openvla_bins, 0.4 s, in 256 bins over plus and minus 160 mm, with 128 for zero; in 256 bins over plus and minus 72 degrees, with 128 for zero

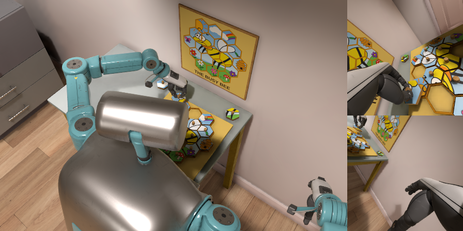R 406 260 918, 5 59 80, 39 -75 53, 96, tips 15 -12 123, 21 106 124, 4 106 125. L 22 -87 1339, 5 59 81, -100 -4 9, 1, tips 15 -36 124, 16 -58 125, 7 -45 63. Base. Camera 1104, -5 -60 -80

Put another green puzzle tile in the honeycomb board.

128 128 128 128 128 128 255 128 128 128 128 128 128 128 128 128 108 148 117 131 168 181 0 128 128 128 128 128 128 128 128 128 128 128 128
